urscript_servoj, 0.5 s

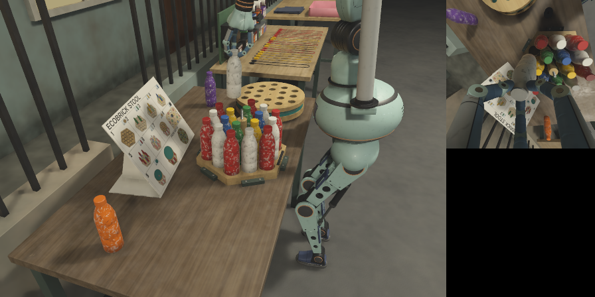R joints -36 1 115 -17 50 -76, 369 208 383, 23 -3 -97, -49 86 -15, 24, tips 0 -21 146, 16 10 145, -18 10 145. Torso joints 298. Base. Camera -1 1325 724, 30 -79 -54, -94 -34 -4
servoj([-0.6209, 0.0185, 2.0051, -0.2927, 0.8779, -1.3196])
rq_move(212)
set_thumb([0.000, -0.021, 0.146])
set_index([0.016, 0.010, 0.145])
set_middle([-0.018, 0.010, 0.145])
set_torso([0.298])
set_base([0.000, 0.000, 0.0000])

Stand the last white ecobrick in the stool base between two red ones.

servoj([-0.6076, 0.1504, 2.1288, -0.3449, 0.6348, -1.2380])
rq_move(238)
set_thumb([0.000, -0.006, 0.139])
set_index([-0.001, 0.000, 0.135])
set_middle([0.000, -0.002, 0.135])
